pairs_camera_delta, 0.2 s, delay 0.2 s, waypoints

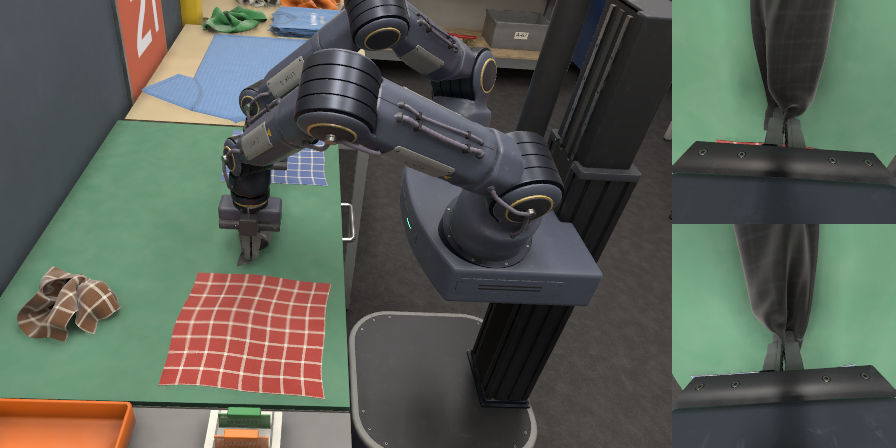R -167 -74 1198, -8 79 61, -100 -4 -7, 3. L -165 55 1035, -8 78 62, 100 6 6, 3. Base. Camera 1443, 7 -79 -61

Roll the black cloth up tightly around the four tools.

R: position x=+0 y=-5 z=-4 rotation rx=+0.1 ry=+0.7 rz=+0.3 grip=-1 | L: position x=-2 y=-5 z=-4 rotation rx=+0.2 ry=+0.4 rz=+0.1 grip=-2 | base forward=+0 left=+0 turn_left=+0.0
